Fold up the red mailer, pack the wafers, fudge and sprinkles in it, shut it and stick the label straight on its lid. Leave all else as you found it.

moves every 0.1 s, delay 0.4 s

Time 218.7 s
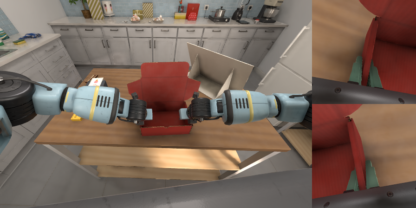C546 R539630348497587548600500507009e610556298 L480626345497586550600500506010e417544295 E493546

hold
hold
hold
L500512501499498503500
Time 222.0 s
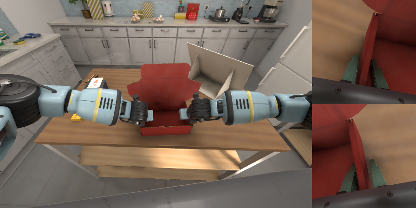C546 R539630348496587549600500507026e611556298 L481629344496587549600500507026e418546295 E493546

R485468489496500499500 L468478503495500500500e474483489
R476477486497500499500 L456495508e468493486
R482489491 L450504510499501500500e465501484
R494496498500500500500 L449504511499501500500e465502482
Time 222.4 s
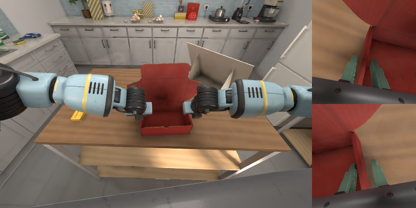C546 R541617346496590544600500507030e614549296 L479614342497590544600500507029e413537293 E493546

L449505510e468504482
R501501500 L450503511499500500503e471504482
L449503511499501500500e474504482
L449505510498501500515e477505483
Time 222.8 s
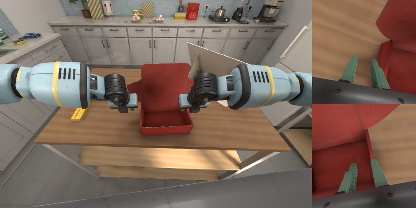C546 R535606341497591541600500507030e610543299 L465608344497592540600500506029e400532287 E493546

L449504510e479505483
L450505510499500500513e481506484
L450504511499500500500
L449503511499501500512
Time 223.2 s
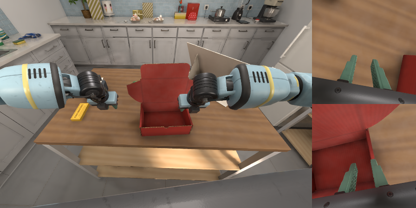C546 R534606341497591541600500507030e610544299 L439609349498592538600500505032e387534279 E493546

L449503511499501500500
L450504510499500500512
L450504510499500501500
L453503510499501501500
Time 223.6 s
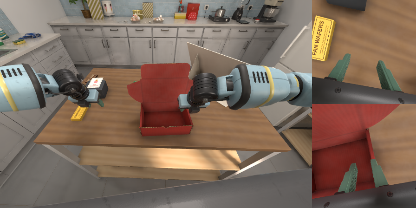C546 R534606341497591541600500507030e610544299 L417611353498593536600500504057e379536272 E493546

L471502506
L490501502500500500500
hold
hold
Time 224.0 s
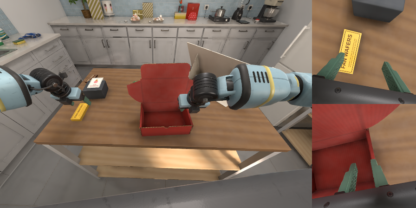C546 R534606341497591541600500507030e610544299 L395612358499594535600500503082e375540268 E493546

hold
hold
L500521500e503506504
L499540500500499500485e506515507
